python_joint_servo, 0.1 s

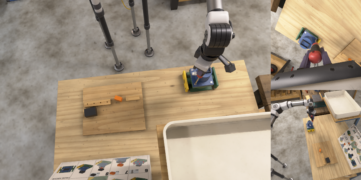R joints -45 107 93 74 73 92 -57, 842 73 238, 1 0 -100, 47 -88 0, 31. Torso joints 670. Base. Camera 1072 -254 995, -34 6 -94, 43 90 -9
arm.servo_j([-0.781, 1.874, 1.617, 1.288, 1.274, 1.602, -0.995])
arm.gripper.move(0.031)
torso.move(0.670)
base.move(0.000, 0.000, 0.000)

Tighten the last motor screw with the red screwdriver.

arm.servo_j([-0.778, 1.906, 1.660, 1.286, 1.235, 1.574, -1.525])
arm.gripper.move(0.022)
